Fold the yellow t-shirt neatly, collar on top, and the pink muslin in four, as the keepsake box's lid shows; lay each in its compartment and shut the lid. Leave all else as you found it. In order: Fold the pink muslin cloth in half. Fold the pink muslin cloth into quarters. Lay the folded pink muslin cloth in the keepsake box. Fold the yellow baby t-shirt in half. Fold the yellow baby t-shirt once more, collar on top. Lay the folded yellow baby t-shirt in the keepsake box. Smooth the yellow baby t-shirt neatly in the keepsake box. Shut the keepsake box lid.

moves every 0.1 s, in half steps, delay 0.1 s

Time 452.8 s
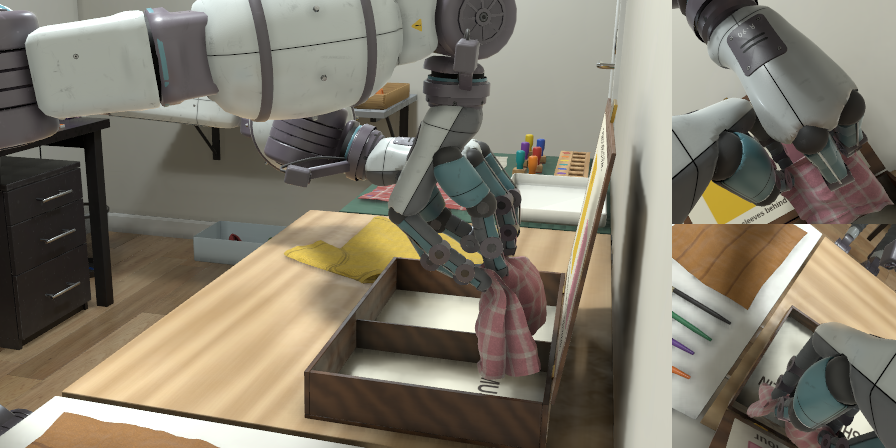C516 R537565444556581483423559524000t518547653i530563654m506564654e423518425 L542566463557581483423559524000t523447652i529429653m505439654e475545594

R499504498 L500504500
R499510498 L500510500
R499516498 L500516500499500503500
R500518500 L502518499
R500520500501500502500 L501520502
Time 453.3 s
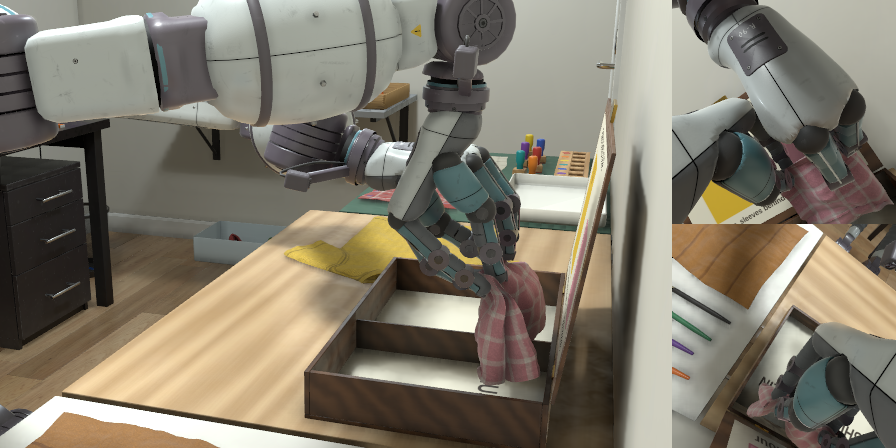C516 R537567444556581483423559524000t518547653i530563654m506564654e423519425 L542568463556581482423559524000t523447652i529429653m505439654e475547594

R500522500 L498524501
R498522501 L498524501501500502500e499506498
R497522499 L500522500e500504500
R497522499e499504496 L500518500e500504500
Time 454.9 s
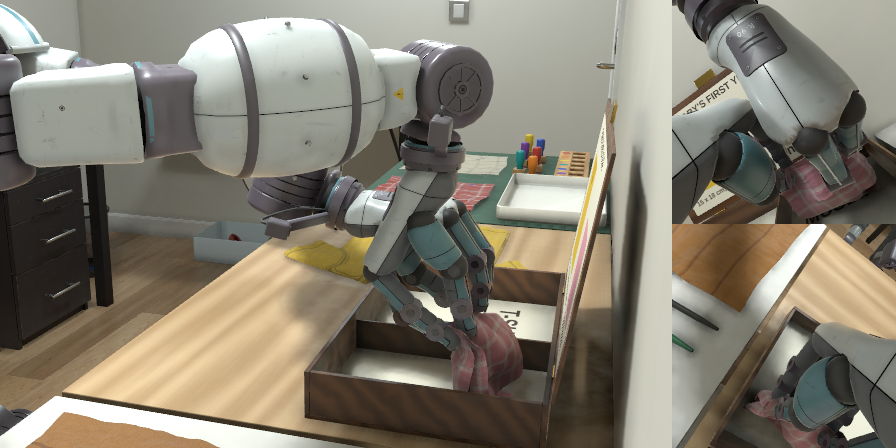C516 R530582446553583483421556525000t518547653i530563654m506564654e420526419 L535583465553583483421556524000t523447652i529429653m505439654e474554597

R481514507501500504500 L483514506
R482514504 L482514504501500504500
R484514504501500504500 L483516506
R484514504 L483514506501500504500
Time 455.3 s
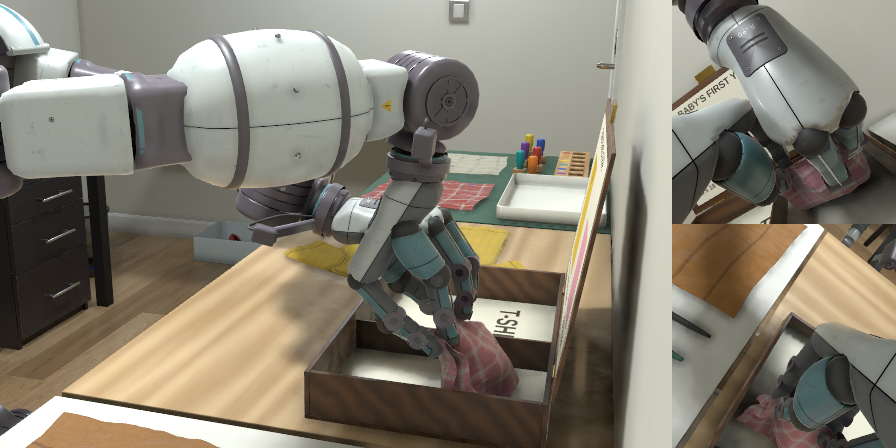C516 R525585448552584483420554525000t518547653i530563654m506564654e418528416 L531587466551584483419554525000t523447652i529429653m505439654e473556599

R482514504501500504500 L483514506
R482514504e493502492 L484512504501500504500e501500504
R484514504501500504500e493500492 L484514504e501498504
R484514504 L485512506501500504500
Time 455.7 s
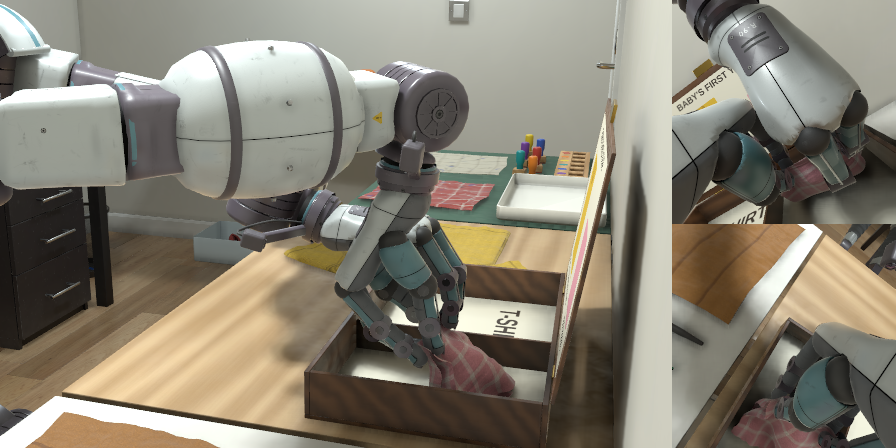C516 R522588449550585484419553525000t518547653i530563654m506564654e416529415 L527590467550585484418552525000t523447652i529429653m505439654e473557599

R482514504501500504500 L483514506
R482512504501500504500 L483514506501500504500
R485512506501500504500 L483514506
R485512506 L485512506
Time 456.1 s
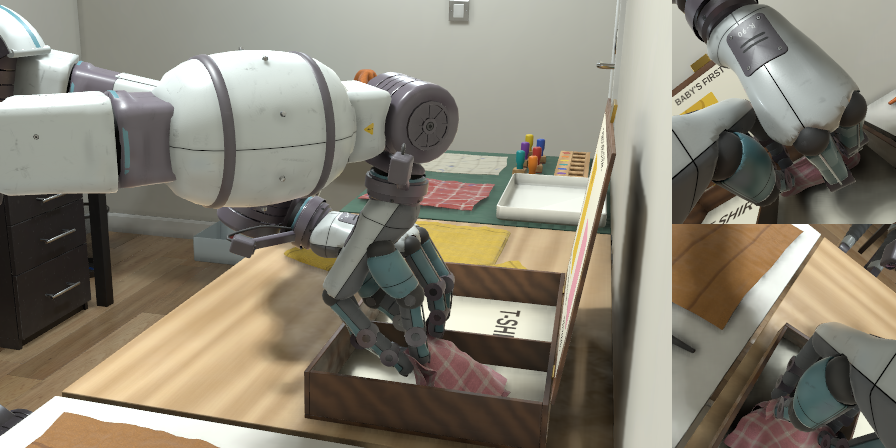C516 R518591450548586484418551526000t518547653i530563654m506564654e415530413 L524593468548587485417550526000t523447652i529429653m505439654e473558601

R486512503501500504500 L487512505501500504500
R488508502 L489510504
R492506503 L492506503
R496504501
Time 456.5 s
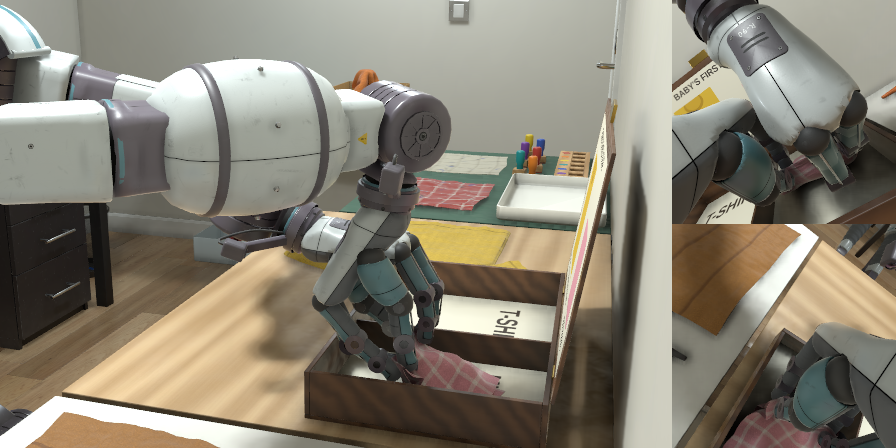C516 R516593451547587485417549526000t518547653i530563654m506564654e414531412 L521594469546587485417549526000t523447652i529429653m505439654e472559601

hold
L500500500
hold
Rt508539482i498476488 Li500520491
Rt506528488i499485493m500495496 Lt502479490i500514494m501504496
Rt504506496i499506499m500507499 Lt500501498i500500499m501490499
Rt503490500i499515500m500516501 Lt498516501i500491501m500481501
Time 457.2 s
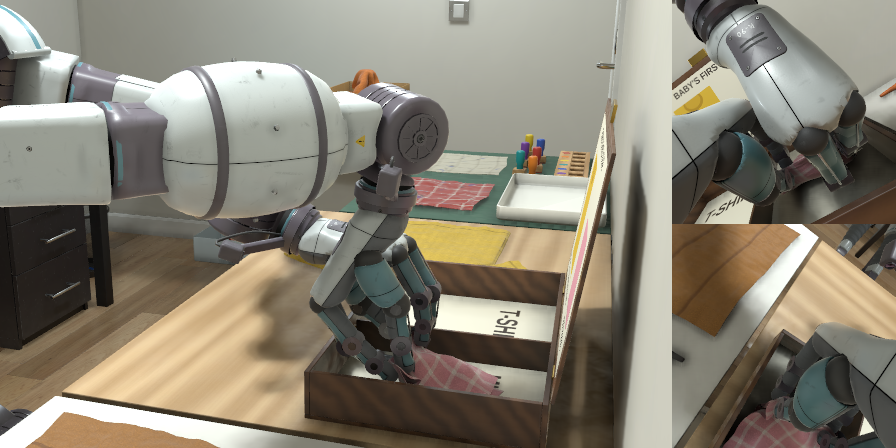C516 R515594451546587485417549526000t518547653i531563654m506564654e414532412 L521595469546587485417549526000t523447652i530429653m505439654e472560601

Rt503486500i499519500m500516501 Lt498519502i500489502m500482501
Rt502484502i499517500m500513501 Lt498518503m500487502
Rt500493501i500507500m500504500 Lt500508501m500495500
Ri500501500 Lt500501500i500499500m500499500
